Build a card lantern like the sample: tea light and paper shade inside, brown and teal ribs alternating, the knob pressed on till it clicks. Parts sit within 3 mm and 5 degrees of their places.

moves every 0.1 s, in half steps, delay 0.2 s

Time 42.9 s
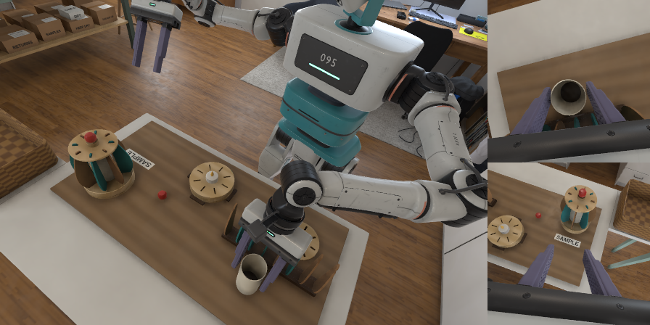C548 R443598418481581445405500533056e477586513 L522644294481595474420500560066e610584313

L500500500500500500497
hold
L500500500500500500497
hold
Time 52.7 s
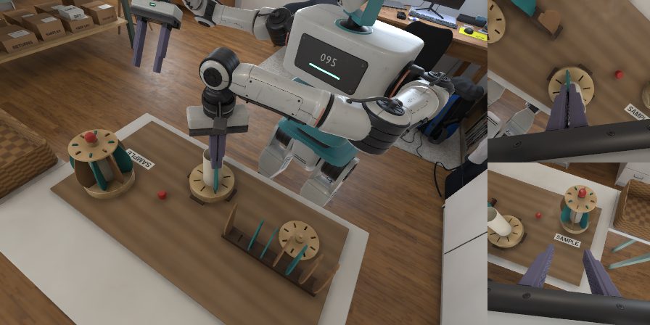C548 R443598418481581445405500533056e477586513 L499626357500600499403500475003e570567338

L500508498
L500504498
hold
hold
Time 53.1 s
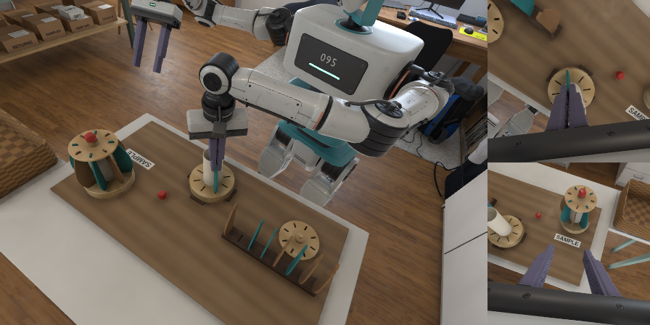C548 R443598419481581445406500533056e477586513 L499629357500600499403500475003e570568338

L500508500
L500514500
L500516500
L500514498
L500510500
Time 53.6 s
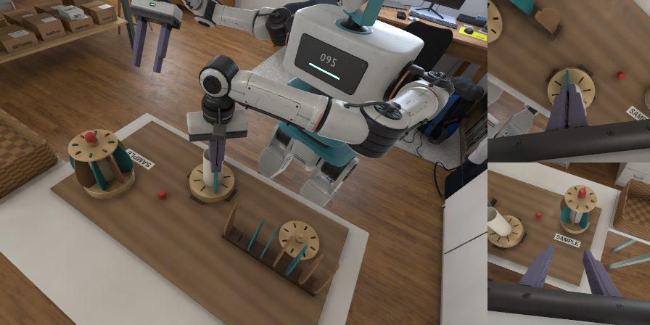C548 R443598419481581445406500533056e477586513 L499630357500600499403500475003e570569337

L500504500500500500512
hold
hold
hold
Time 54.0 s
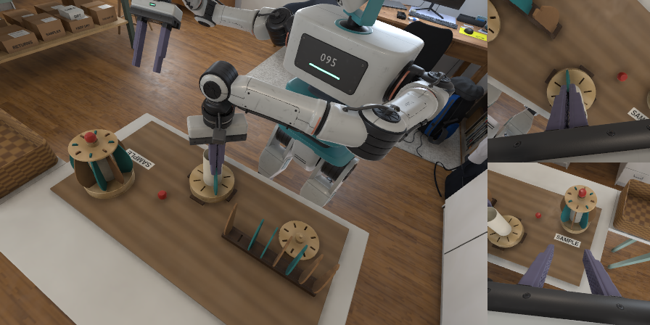C548 R443598418481581445406500533056e477586513 L499632357500600500403500475003e571570337

hold
hold
L500494500
L500466500
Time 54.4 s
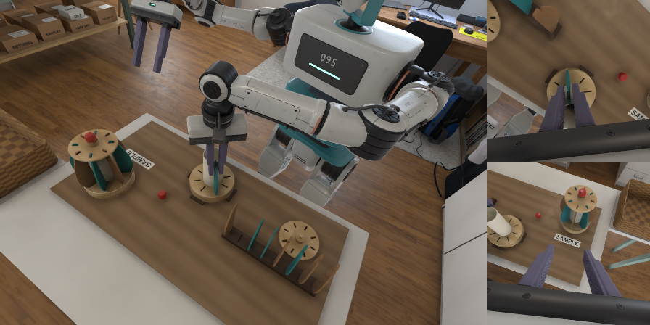C548 R443598419481581445405500533056e477586513 L499632357500600499403500475015e570570337

L502436496498504500500
L509424480488518498500
L515430462476532495509
L522446447470540497500
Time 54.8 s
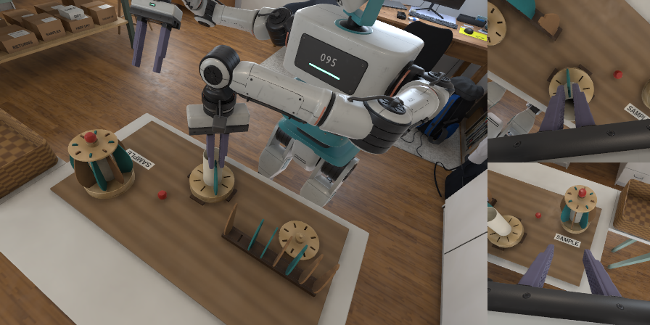C548 R443598418481581445406500533056e477586513 L499623356500600498402500479015e571566338

L526464437468542499500
L528482433466542501500
L526496433468542503500
L522510433468542507500
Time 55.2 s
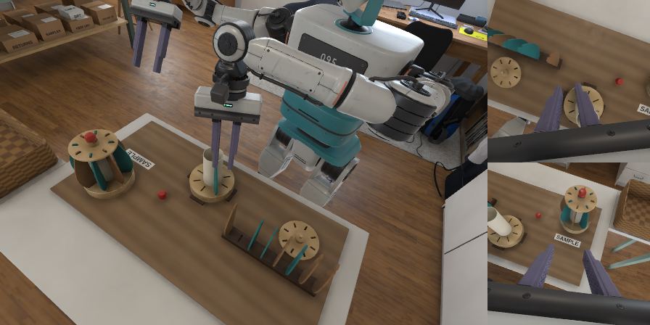C548 R443598418481581445405500533056e477586513 L504612344497597475400500509024e574557336

L520524435470542509500
L518544447472538509500
L513560460478534511500
L507564480488520508500
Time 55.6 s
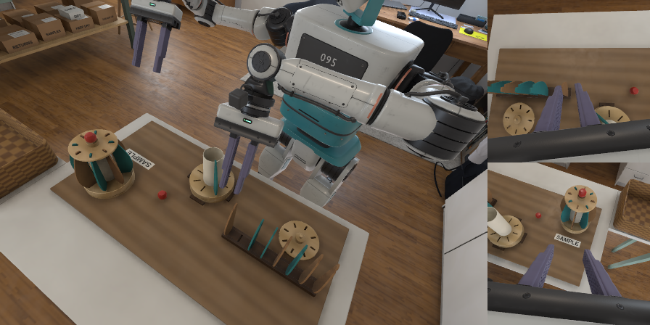C548 R443598418481581445405500533056e477586513 L509616329480587456408500540024e587556326

L502560494496506502500
L498548500
L500532502
L502516500
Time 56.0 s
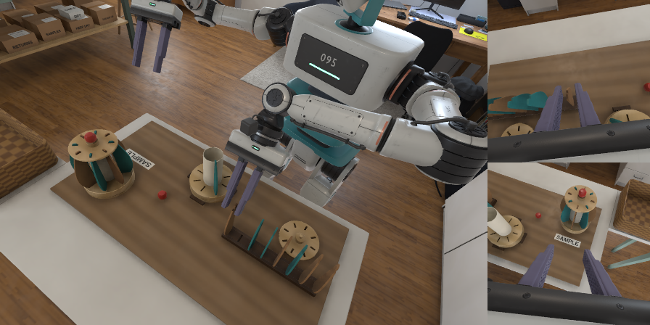C548 R443598419481581445406500533056e477586513 L510629325471582451414500551024e594563320

hold
L500500500
hold
L500500500500500500476
hold
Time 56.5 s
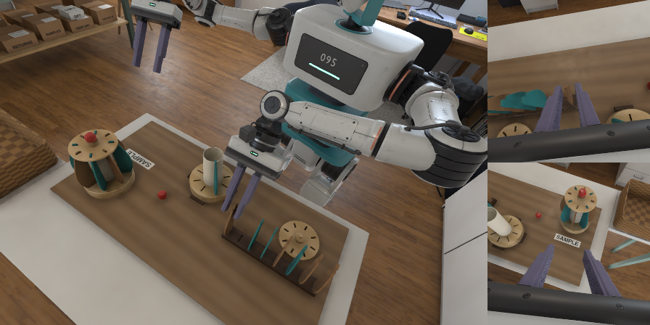C548 R443598418481581445405500533056e477586513 L510632326471582451414500551024e593565320

hold
hold
hold
hold
L500494500
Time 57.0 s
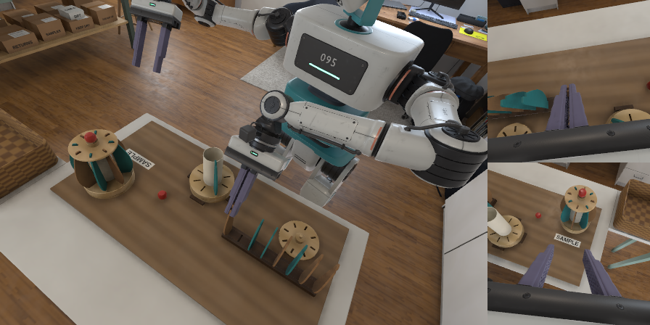C548 R443598418481581445405500533056e477586513 L510632326471582451414500551003e593565320

L500466500
L496436502e502460508
L477424517
L455426538
L434442560
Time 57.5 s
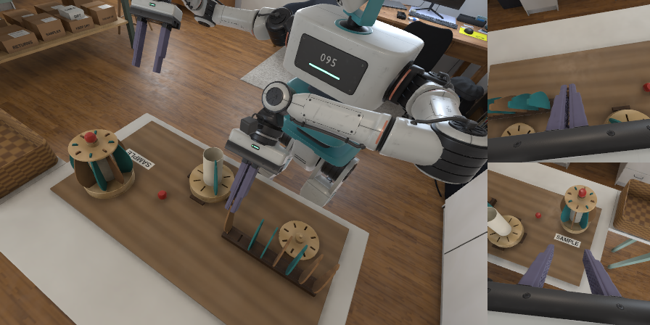C548 R443598418481581445405500533056e477586513 L510625326471582451414500551003e594561321

L423458577
L431486594
L445512598
L467538581
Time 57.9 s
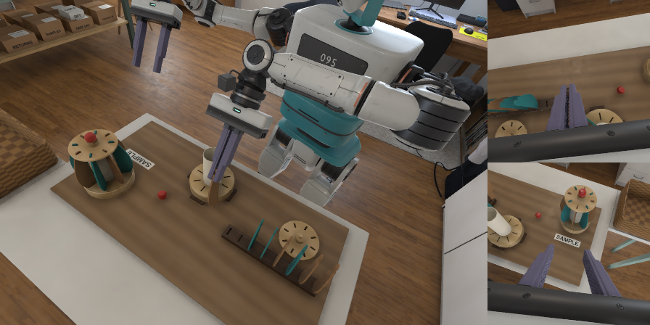C548 R443598418481581445406500533056e477586513 L497612338472583452414500551003e580555332

L486550558
L495544530
L500534508
L500524500
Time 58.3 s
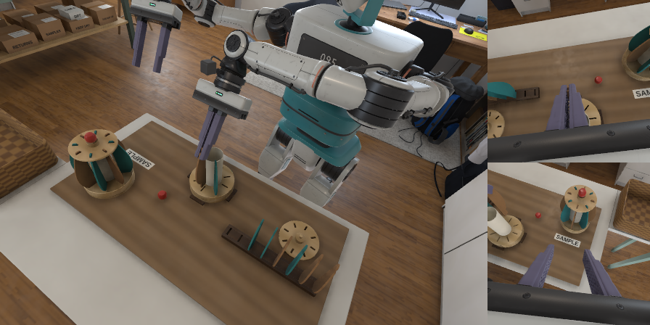C548 R443598419481581445406500533056e477586513 L489618356471582451414500551003e568558344

L500516498
L500512500
L500512500
L500510500
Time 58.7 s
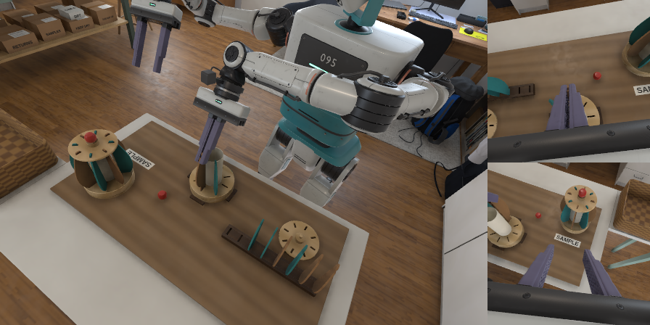C548 R443598418481581445405500533056e477586513 L489624357471582451414500551003e567561344

L500508498
hold
hold
hold
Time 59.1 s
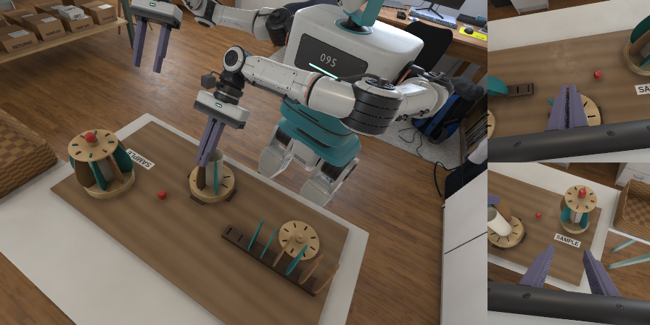C548 R443598419481581445406500533056e477586513 L489626357471583451414500551003e567562344

L500508500
L500514500
L500516500
L500514500
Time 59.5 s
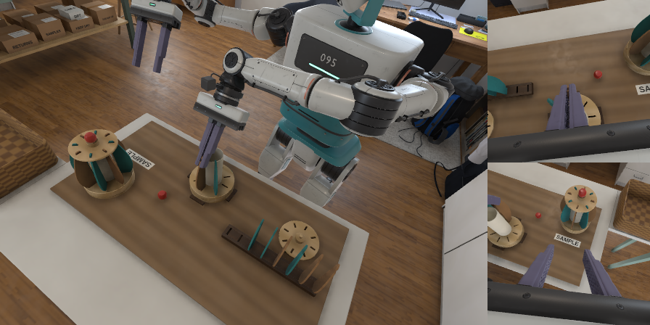C548 R443598419481581445406500533056e477586513 L489628357471583452414500551003e567562343

L500510500
L500506500500500500512
hold
hold
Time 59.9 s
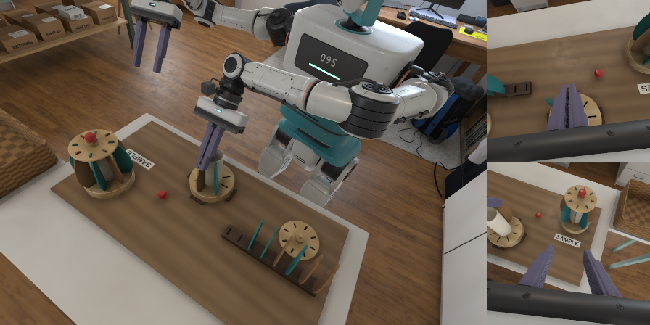C548 R443598418481581445406500533056e477586513 L489630357471582451414500551003e567564343

hold
L500494500
L500464500
L502434496
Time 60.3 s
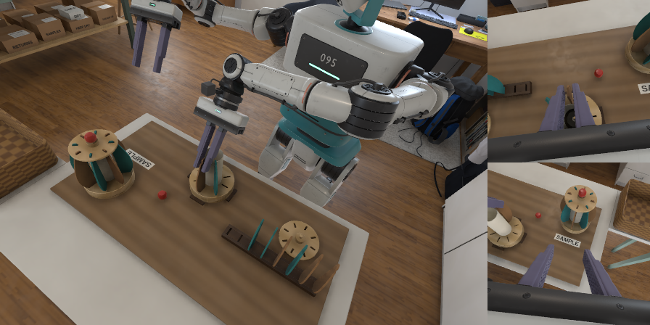C548 R443598418481581445406500533056e477586513 L489630357471582451414500551015e566564343

L519428479
L539436457500500500509
L560450434
L575466418
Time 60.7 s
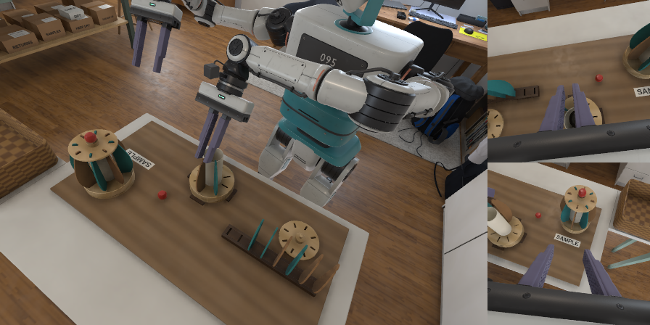C548 R443598419481581445405500533056e477586513 L491617354471582451414500551015e569558342

L583484411500500498500
L585498409e598496437
L583516411e600506443
L579532417e596520451
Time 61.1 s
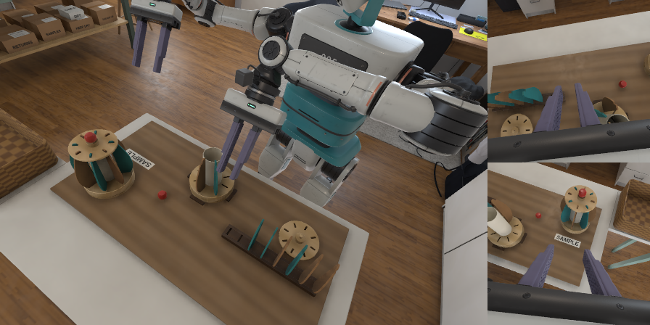C548 R443598418481581445405500533056e477586513 L508611335470582452414500552024e587554327

L564550430502498498500
L546560448
L525564473
L508560492
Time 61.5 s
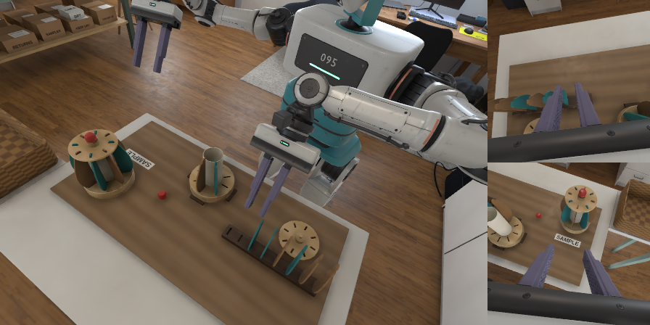C548 R443598418481581445405500533056e477586513 L523619318471583452414500551024e607558316

L500548502
L498532502
L500514500
L500504500
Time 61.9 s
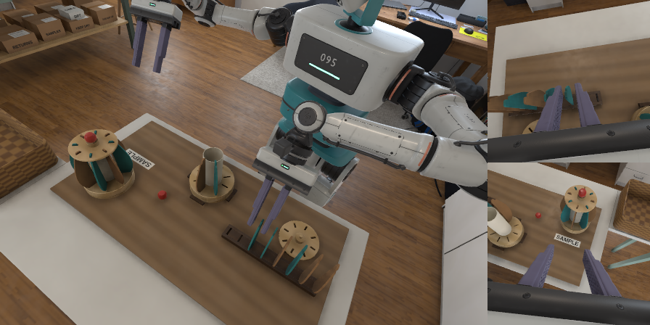C548 R443598419481581445406500533056e477586513 L525631316471583452414500551024e610565314

hold
hold
L500500500500500500476
hold
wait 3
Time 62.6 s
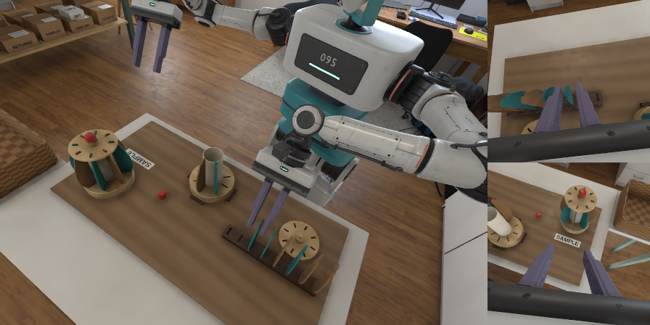C548 R443598418481581445405500533056e477586513 L525632316472583452414500551024e610566314

hold
L500482500
L500450500
L486432506500506500500e498462508
